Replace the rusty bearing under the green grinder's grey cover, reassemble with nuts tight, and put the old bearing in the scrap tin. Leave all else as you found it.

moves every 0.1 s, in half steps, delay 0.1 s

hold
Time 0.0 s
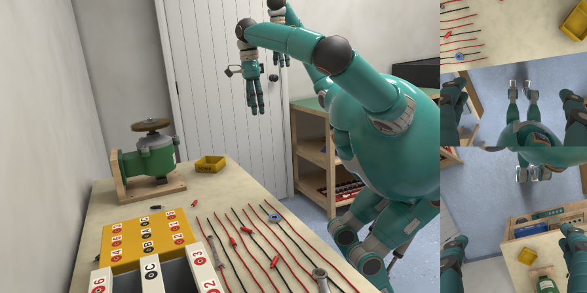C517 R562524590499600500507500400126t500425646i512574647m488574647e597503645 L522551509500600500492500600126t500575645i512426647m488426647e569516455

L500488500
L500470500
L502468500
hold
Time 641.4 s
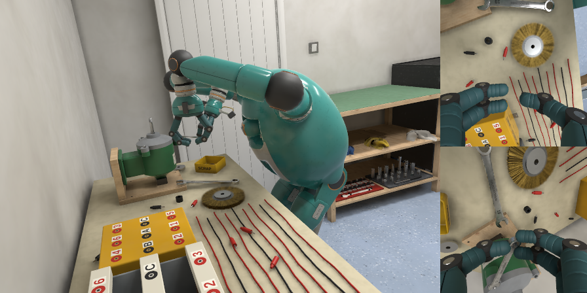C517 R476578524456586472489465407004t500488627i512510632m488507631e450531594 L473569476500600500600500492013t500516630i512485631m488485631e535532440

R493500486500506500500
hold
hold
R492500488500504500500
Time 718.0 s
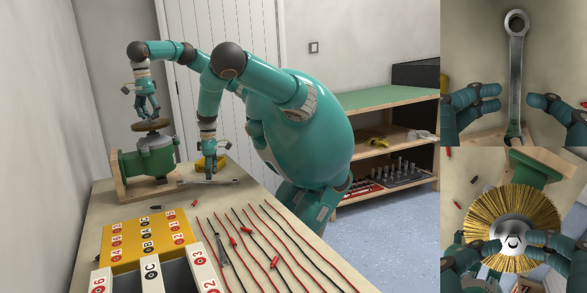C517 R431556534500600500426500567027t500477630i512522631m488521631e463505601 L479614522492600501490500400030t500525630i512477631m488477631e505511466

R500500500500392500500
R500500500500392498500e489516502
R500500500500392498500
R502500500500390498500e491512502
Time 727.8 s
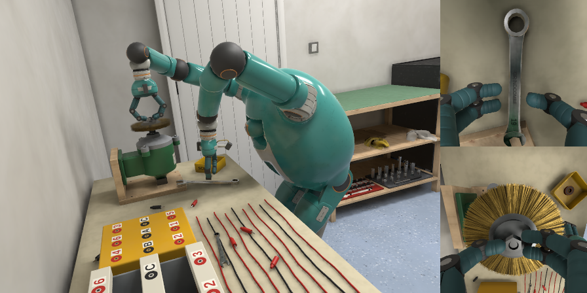C517 R431556534500600500595500532018t500482630i512517631m488517631e454520601 L479614522492600501490500400030t500525630i512477631m488477631e505511466

Rt500498500i500495500m500495500
Ri500494500m500495500
Ri500500499m500497500
Rt500503499i500498499m500499499
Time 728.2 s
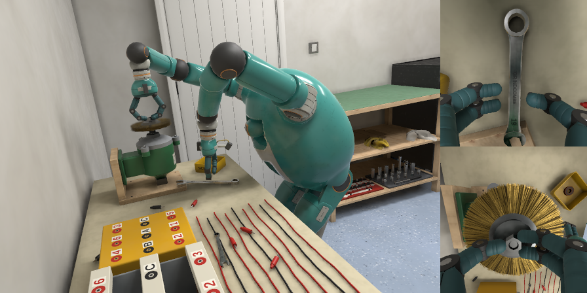C517 R431556534500600500595500532014t500481630i512512631m488513631e454520601 L479614522492600501490500400030t500525630i512477631m488477631e505511466

R498500500t500506497i500497497m500498497
R498500500500508500500t500505498m500498498
R498500500500548500500t500504498m500497498e505488503
R500498500500592500500t500504498i500495497m500496498
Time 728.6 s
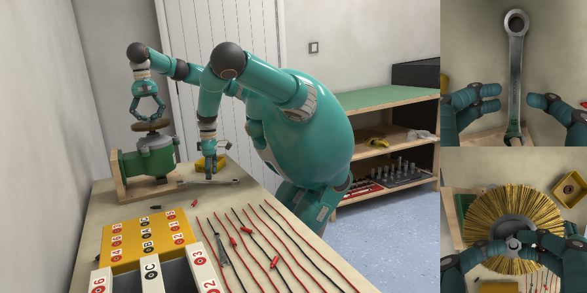C517 R431557534500600500597500526012t500483629i512512631m488513630e454520601 L479614522492600501490500400030t500525630i512477631m488477631e505511466

R500498500500614502500t500505498
R500498502500618502500t500506497i500494497m500495497
R500498502500618500500m500494497e506484501
R500498502500616500500i500493496
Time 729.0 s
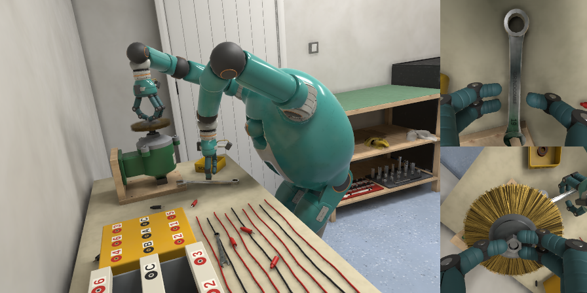C517 R431557534500600500584500445012t500484629i512512631m488513630e455518602 L479614522492600501490500400030t500525630i512477631m488477631e505511466

R500498502500618502500t500507497i500492496m500493497
R500498502502618502500e508486502
R500500502500618500500
R500500502500618500500e508484500
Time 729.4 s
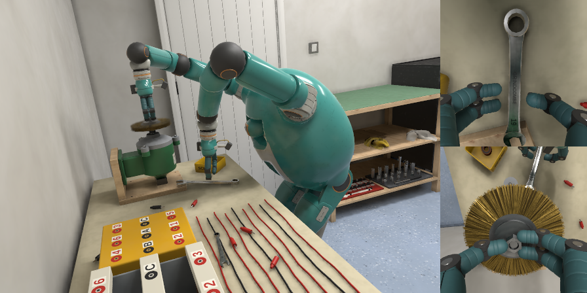C517 R431557534500600500501500400011t500484629i512512631m488513631e457514602 L479614522492600501490500400030t500525630i512477631m488477631e505511466

R500500502500618500500
R500500502502618502500
R500500502502618500500e511482498
R500500502500618500500
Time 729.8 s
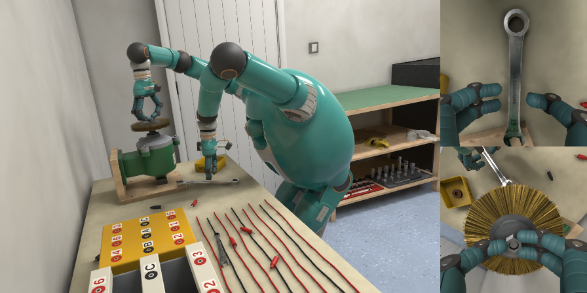C517 R431557534500600500431500428011t500484629i512512631m488512631e458512602 L479614522492600501490500400030t500525630i512477631m488477631e505511466

R500500502500618502500
R500500502500616502500e513480499
R500500502500618500500
R500500502500618500500
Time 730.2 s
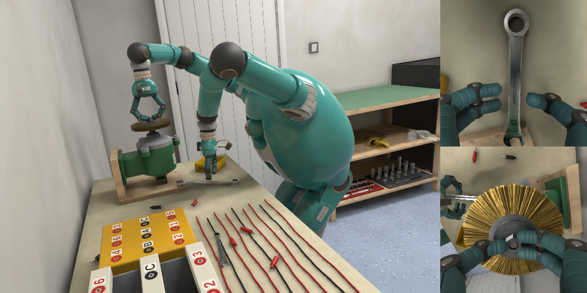C517 R431557534500600499402500518011t500484629i512512631m488512631e461507602 L479614522492600501490500400030t500525630i512477631m488477631e505511466

R500500502500616500500e513482495
R500500502502616500500
R500498500502618500500
R500498500500618502500e516482493
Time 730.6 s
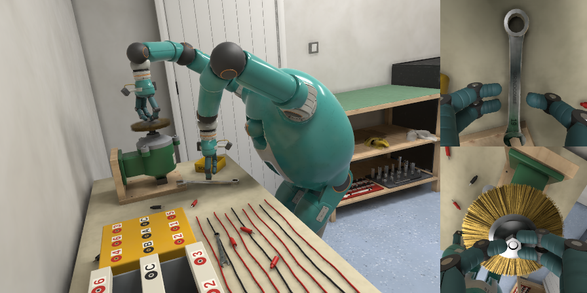C517 R431557534500600501451500587011t500484629i512512631m488512631e464504600 L479614522492600501490500400030t500525630i512477631m488477631e505511466

R500498502500618502500
R500498502500610502500t500506497i500494497m500495498
R498498500500570500500t500502499i500498499m500498499e511488494
Rt500499500i500501500m500501500
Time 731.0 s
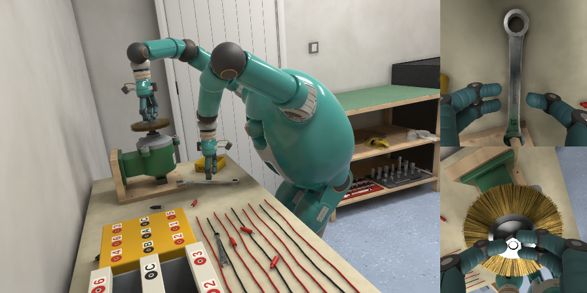C517 R431557534500600500519500598011t500484630i512512631m488512631e466502599 L479614522492600501490500400030t500525630i512477631m488477631e505511466

Rt500498500i500502500m500502500
R500500502t500496500i500504500m500503500
R500500502500500500500t500496500i500505500m500505500
Rt500493500i500509499m500509499
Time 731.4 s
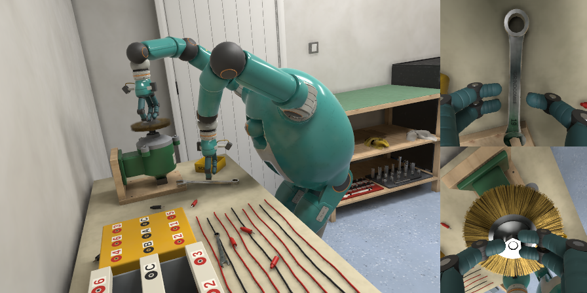C517 R431557534500600500523500597018t500480630i512515631m488515631e467501599 L479614522492600501490500400030t500525630i512477631m488477631e505511466

Rt500496499i500507499m500507499
Rt500499500
Rm500501500
hold
hold
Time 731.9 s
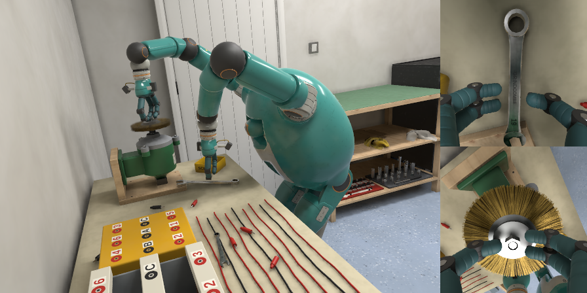C517 R431557534500600500523500597027t500477630i512522631m488522631e467501599 L479614522492600501490500400030t500525630i512477631m488477631e505511466

hold
R500498498500452500500
R500496498500402500500
R500498500500384500500e486516507
R500498502500382498500
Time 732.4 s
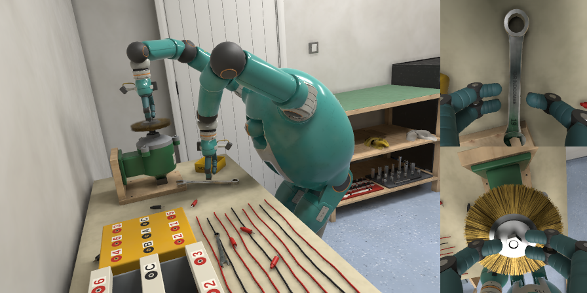C517 R431556534499600500467500594027t500477630i512522631m488521631e465503600 L478614522492600501490500400030t500525630i512477631m488477631e505511466

R502498502500384498500e487514505
R500498500500384498500
R500502500500384498500e491514506
R500502500500384498500
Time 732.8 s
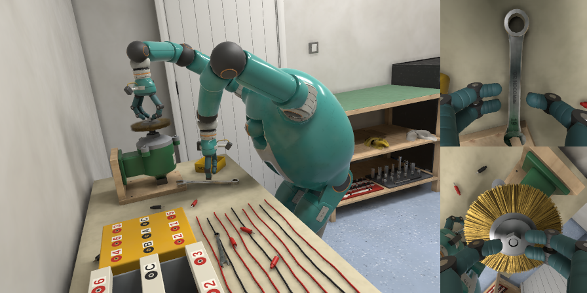C517 R431556534500600500406500535027t500477630i512522631m488521631e462507601 L479614522492600501490500400030t500525630i512477631m488477631e505511466

R500500500498382500500
R500500500498382498500e489516504
R500500500500384498500
R500500498500382500500
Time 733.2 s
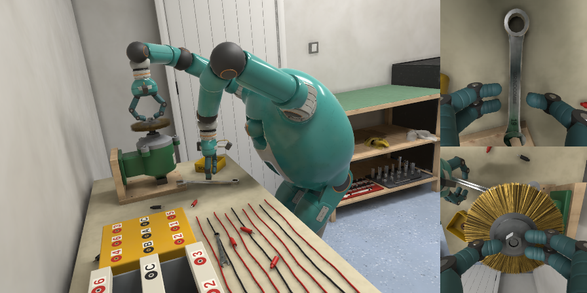C517 R431556534500600500408500460027t500477630i512522631m488521631e460509602 L479614522492600501490500400030t500525630i512477631m488477631e505511466

R500502500500382500500e491514502
R500500502500384498500
R500498500500384498500
R500500500500382500500e492512498
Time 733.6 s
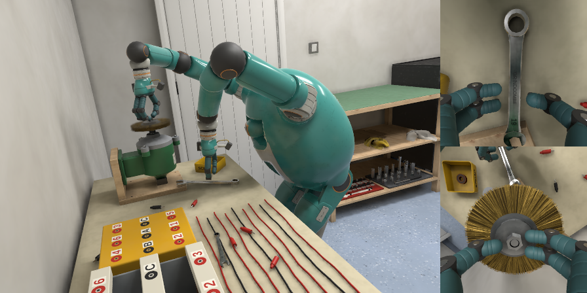C517 R431556534500600500482500402027t500477630i512522631m488521631e457514602 L479614522492600501490500400030t500525630i512477631m488477631e505511466

R500502500500382500500
R500500500500382498500e496510497
R500500500500384498500
R500500498500384500500
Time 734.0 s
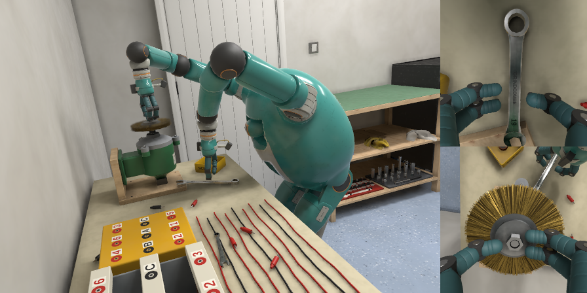C517 R431556534500600500565500424027t500477630i512522631m488521631e456516602 L479614522492600501490500400030t500525630i512477631m488477631e505512466

R500502498500382500500e495512497
R500504500500382498500
R500504500500384498500e496510499
R500504500500392500500t500505500i500496500m500496500
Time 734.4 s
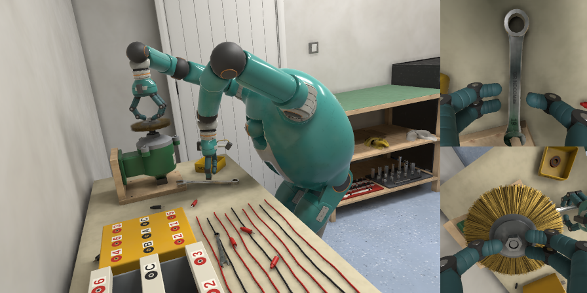C517 R431557534500600500600500501027t500477630i512522631m488521631e455519601 L479614522492600501490500400030t500525630i512477631m488477631e505511466

R500500498500430500500i500495500m500495500
Rt500505500m500495500
R500500500t500503500i500495500m500495500
Rt500503500i500495500m500495500
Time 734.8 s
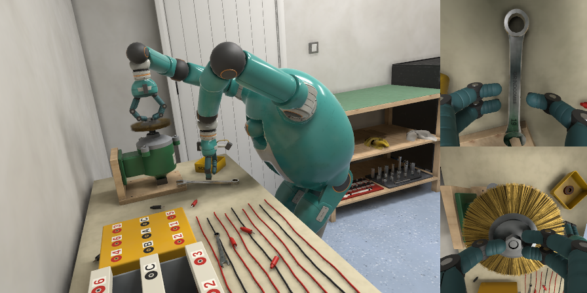C517 R431557534500600500595500531017t500482630i512517630m488516631e454520601 L479614522492600501490500400030t500525630i512477631m488477631e505511466

Rt500497500i500495500m500495500
Ri500495500m500495500
Ri500498500m500499500
Rt500504498i500499499m500499499
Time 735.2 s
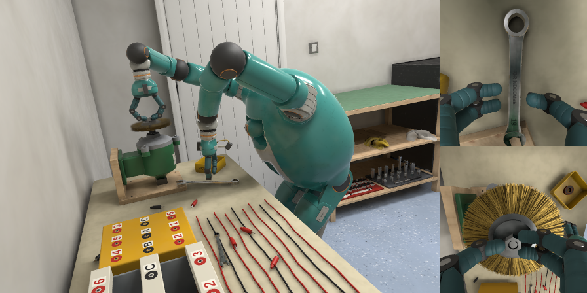C517 R431557534500600500595500531015t500480630i512513631m488512631e454520601 L479614522492600501490500400030t500525630i512477631m488477631e505511466

Rt500508497i500497498m500497498
R498500500t500510496i500495497m500495497
hold
R500500500500508500500t500507497i500493497m500493497
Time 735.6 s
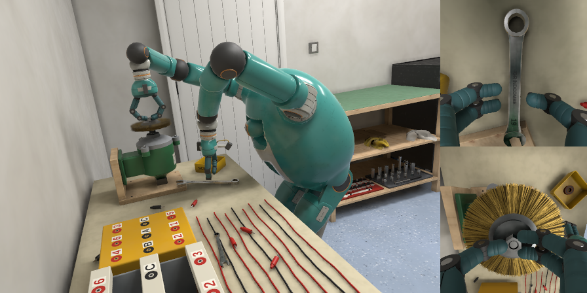C517 R431557534500600500595500531011t500484629i512513630m488512630e454520601 L479614522492600501490500400030t500525630i512477631m488477631e505511466

R500500500500548500500
R500500500500592502500e505486505
R500500502500612502500
R500500502500616502500
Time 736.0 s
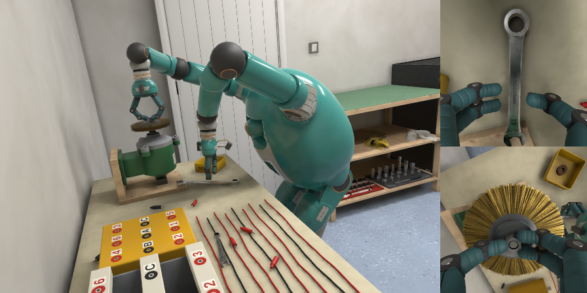C517 R431557534500600500599500485011t500484629i512512631m488512631e455519601 L479614522492600501490500400030t500525630i512477631m488477631e505511466

R500500502500618500500e505488503
R500500502500618500500
R500500502500618500500
R500500502502616502500e508484502
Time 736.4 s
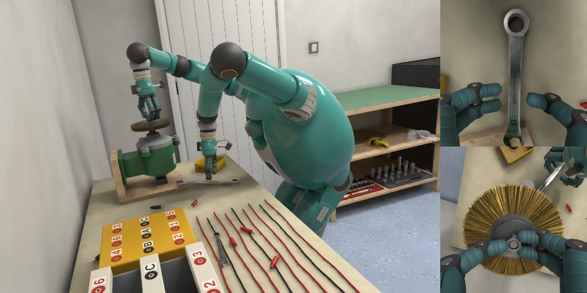C517 R431557534500600500542499409011t500484629i512512631m488512631e456516602 L479614522492600501490500400030t500525630i512477631m488477631e505511466

R500500502502616502500
R500502502500618500500t500508496i500493496m500492495e508484502
R500502502500618500500
R500500502500618502500
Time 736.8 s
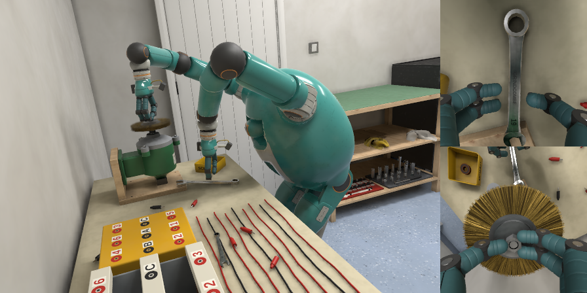C517 R431557534500600500458500409011t500484629i512512631m488512631e458513602 L479614522492600501490500400030t500525630i512477631m488477631e505512466

R500500502502618502500e510482500
R500500502500616500500
R500500502500616500500
R500500502500618500500e511482498
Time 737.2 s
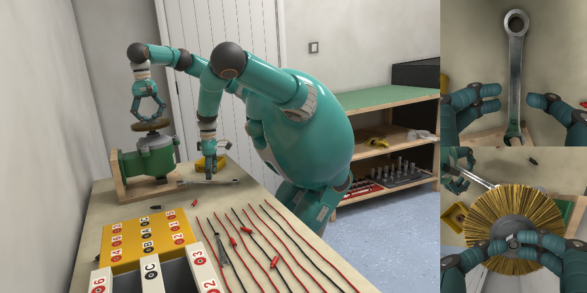C517 R431557534500600500407500464011t500484629i512513631m488512631e459510602 L479614522492600501490500400030t500525630i512477631m488477631e505511466

R500500502500618502500
R500500502502618502500
R500500502500618500500e513484495
R500500502500618500500
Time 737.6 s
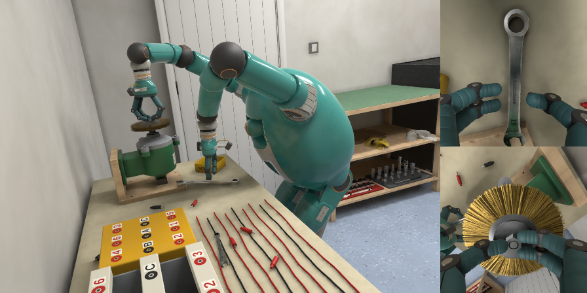C517 R431557534500600500419500558011t500484629i512512631m488512631e462506601 L479614522492600501490500400030t500525630i512477631m488477631e505511466

R500500502500616502500e515480495
R500500502500616502500
R500500502500618500500
R498500502500610500500t500506497i500494497m500494497e517484489
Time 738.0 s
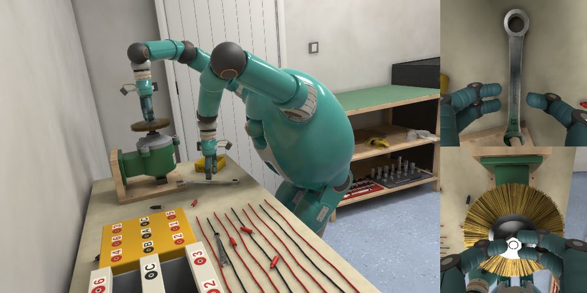C517 R431557534500600500482500598011t500484629i512512631m488512631e464503600 L479614522492600501490500400030t500525630i512477631m488477631e505511466

R498500502502568500500t500502499i500498499m500498499
R498500502500524500500t500499500i500501500m500501500
R498500502500504500500t500498500i500503500m500502500
Rt500497500i500504500m500504500
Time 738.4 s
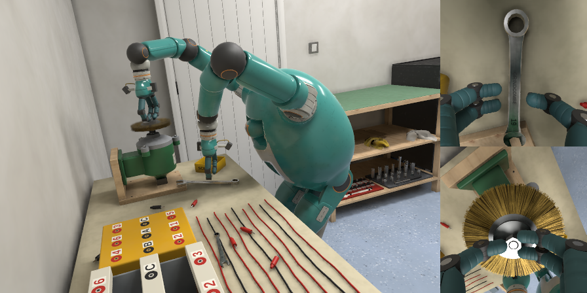C517 R431557534500600500523500597013t500483629i512513631m488513631e467501599 L479614522492600501490500400030t500525630i512477631m488477631e505511466

Rt500496500i500505500m500505500
R500500500t500493501i500507500m500509500
Rt500495500m500507500
Rt500498500m500504500
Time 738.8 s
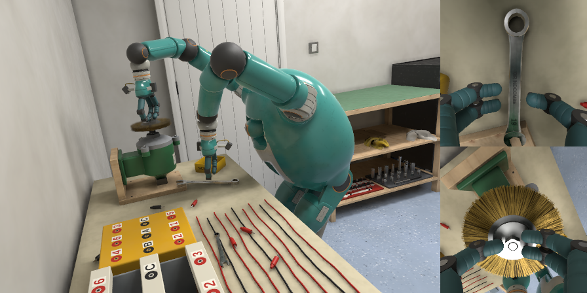C517 R431557534500600500523500597024t500478630i512519631m488519631e467501599 L479614522492600501490500400030t500525630i512477631m488477631e505511466

hold
Rt500501500
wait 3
R500498500500456500500
R500496500500412500500
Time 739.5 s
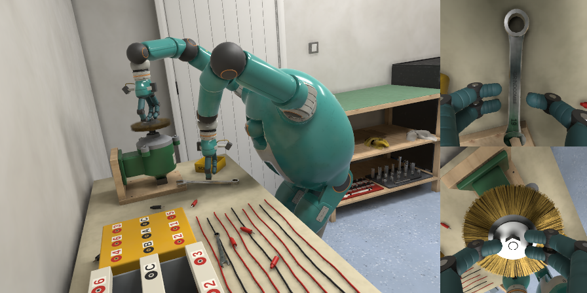C517 R431557534500600500511500599027t500477630i512521631m488522631e466502599 L479614522492600501490500400030t500525630i512477631m488477631e505511466

R500498500500396498500e487514505
R502498500500394498500
R502498500498394498500
R500500500500394500500e489512504
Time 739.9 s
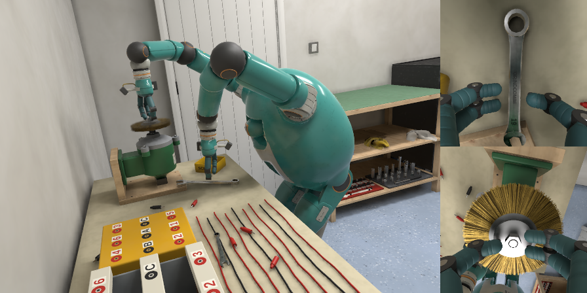C517 R431556534500600500445500583027t500477630i512521631m488522631e464504600 L479614522492600501490500400030t500525630i512477631m488477631e505511466

R500500500500394500500
R502500498500394498500
R500502500500394498500e491514504
R498500500498396498500
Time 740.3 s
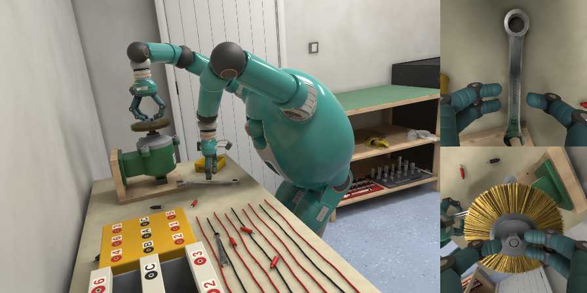C517 R431556534500600500402500519027t500477630i512521631m488522631e461508601 L479614522492600501490500400030t500525630i512477631m488477631e505511466

R500500502500394498500
R500500502500394500500e491512502
R500502500500394500500
R500502500500394498500
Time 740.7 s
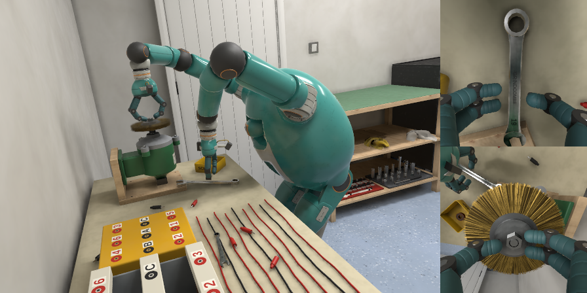C517 R431556534500600500423500436027t500477630i512521631m488522631e459511602 L479614522492600501490500400030t500525630i512477631m488477631e505511466

R500504500500394498500e492514500
R500504500500402500500t500504500i500496500m500495500
R500502500500438500500t500505500i500495500
Rt500505500i500495500m500495500
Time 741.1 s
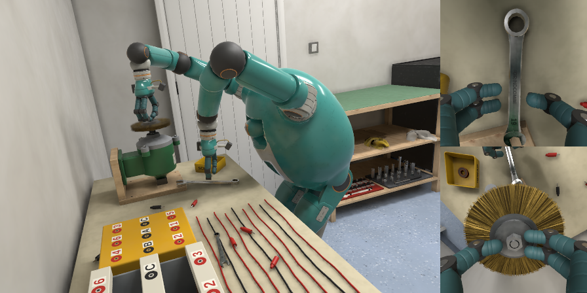C517 R431557534500600500479500402022t500480630i512519631m488519631e457514602 L479614522492600501490500400030t500525630i512477631m488477631e505511466

Rt500504500i500495500m500495500
R500500498500500500500i500495500m500495500
Rt500503500i500495500m500495500
Rt500501500i500500499m500495500
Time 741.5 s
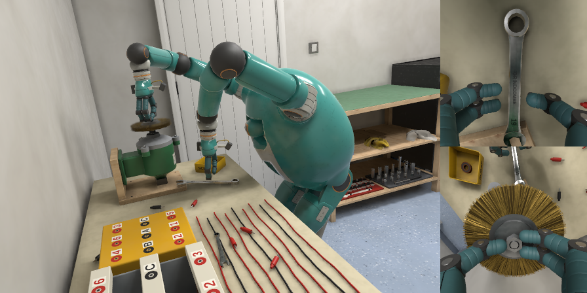C517 R431557534500600500480500402014t500483630i512515631m488514631e457514602 L479614522492600501490500400030t500525630i512477631m488477631e505511466

Rt500500499i500499499m500499499
Rt500503498i500497498m500497498
Rt500505497i500495498m500497497
R500498500500508500500
R500498502500544500500i500494498m500495498
R500498502500584502500t500505498e508484502
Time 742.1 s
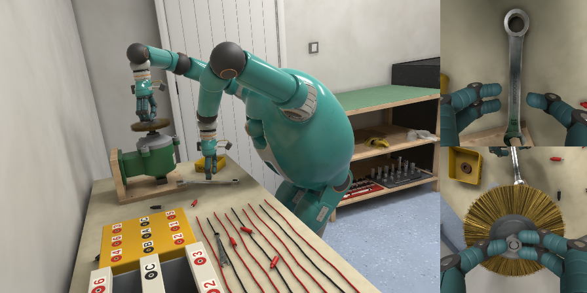C517 R431557534500600500474500403012t500484629i512514631m488512631e457514602 L479614522492600501490500400030t500525630i512477631m488477631e505511466

R500500500500604502500
R502500502500608500500t500506497i500494497m500495497
R500500502500608500500i500493497m500494497e510484500
R500500500500608502500t500507496
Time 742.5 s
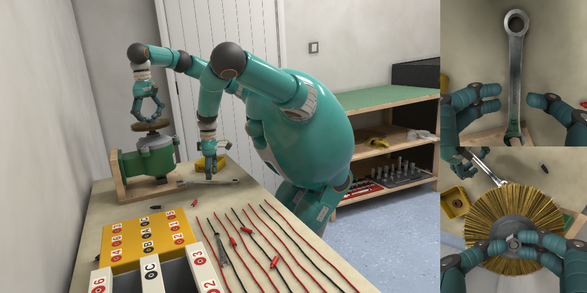C517 R431557534500600500415500448011t500484629i512513631m488512631e459511602 L479614522492600501490500400030t500525630i512477631m488477631e505511466

R500500500500608502500
R500500502500608500500e511484498
R500500500500608500500i500493496
R500500500500608500500
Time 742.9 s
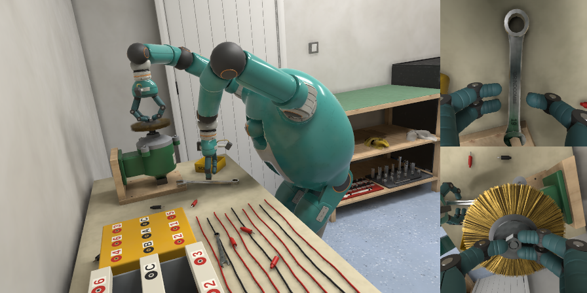C517 R431557534500600500403500526011t500484629i512513631m488512631e461507602 L479614522492600501490500400030t500525630i512477631m488477631e505511466

R500500502500608500500e511484494
R500500502502608502500
R500500502502608502500
R498500502500600500500t500505497i500495497m500496497e513484495
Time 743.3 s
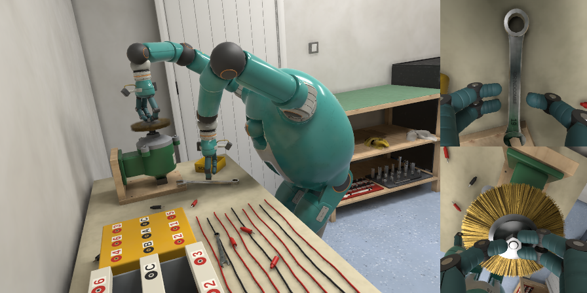C517 R431557534500600500443500582011t500484629i512513631m488512631e463505601 L479614522492600501490500400030t500525630i512477631m488477631e505511466

R498498502500564500500t500502499i500498499m500498499
Rt500499500i500501500m500501500
Rt500498500i500503500m500502500
Rt500497500i500504500m500504500
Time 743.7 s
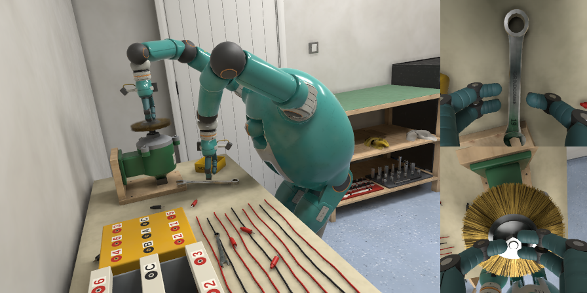C517 R431557534500600501488499599013t500483629i512513631m488512631e465503600 L479614522492600501490500400030t500525630i512477631m488477631e505511466

Rt500496500i500505500m500505500
Rt500493501i500507500m500509500
Rt500495500m500507500
Rt500498500
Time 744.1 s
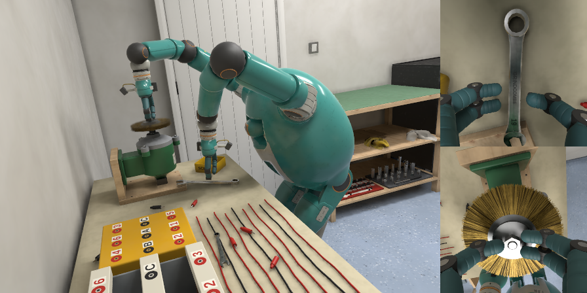C517 R431557534500600501488499599024t500477630i512519631m488518631e465503600 L479614522492600501490500400030t500525630i512477631m488477631e505511466

hold
Rt500501500
Rt500501500
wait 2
R500490500 L500514500500494500500
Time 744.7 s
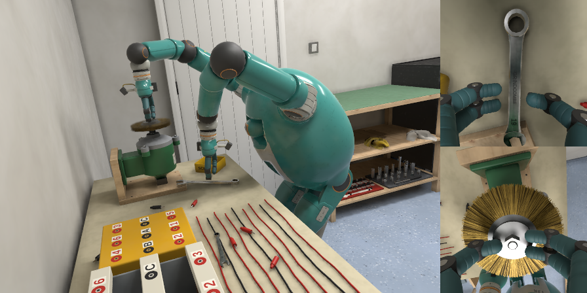C517 R431557534500600500488500599028t500477630i512522631m488522631e465503600 L479614522492600501490500400030t500525630i512477631m488477631e505511466

R501476504 L498528502500492500500
R502460531 L498528500500494500500
R501456564 L500522500
R501478592498498500500 L502518502
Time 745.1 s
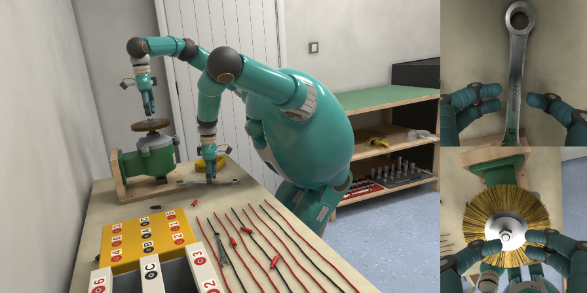C517 R431550541500600500488500599028t500477630i512522631m488522631e466499606 L478620522492600500494500400030t500525630i512477631m488477631e502514467

R500510608500496500500 L500516502t500496500i500504500m500505500e492504509
R500530616500496500500 L500510500i500505500
R501536615e494518619 Lt500496500i500505500m500505500
R501536613500498498500e496528616 L500500500t500497500i500505500m500505500
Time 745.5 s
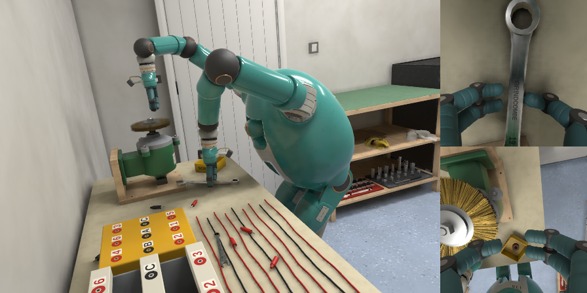C517 R431554565499600500485500599028t500477630i512522631m488522631e464499632 L478622522492600500494500400023t500521630i512481631m488481631e501515468

R501538613500496498500 Lt500497500i500505500m500505500
R501540613 Lt500502500i500505500m500505500
R501540613502496498500 Li500505500m500505500
R501540613e521548596 Lt500499499i500501499m500501499
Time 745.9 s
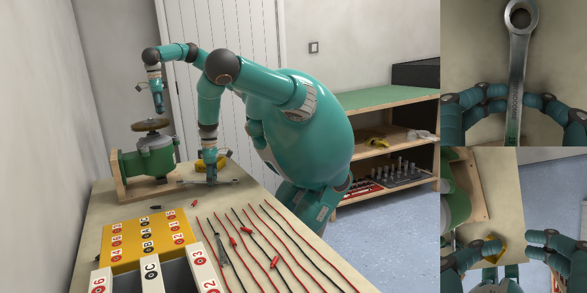C517 R432562587500600499483501599028t500477630i512522631m488522631e466505650 L478622522492600500494500400018t500521630i512486631m488485631e501515468

R501536602500498500500 Lt500493497i500502498m500502498
R501524564 Lt500489495i500504497m500504497
R501508523 Lt500490495i500505497m500506497
R500500500 Lt500491496i500507497m500508497
